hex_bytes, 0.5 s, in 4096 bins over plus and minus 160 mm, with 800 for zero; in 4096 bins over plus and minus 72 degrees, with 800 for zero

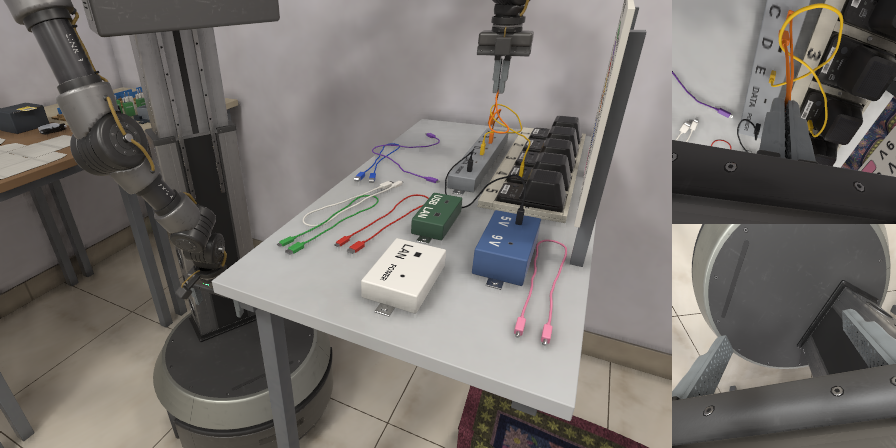R -333 733 912, -5 98 20, -94 -11 32, 110. L 370 244 1068, -1 100 0, 91 1 -42, 2. Base. Camera 1239, -2 48 87, 100 4 0

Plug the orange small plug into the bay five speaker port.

8008008008008008000008518476A87F47FF857FFC800800800
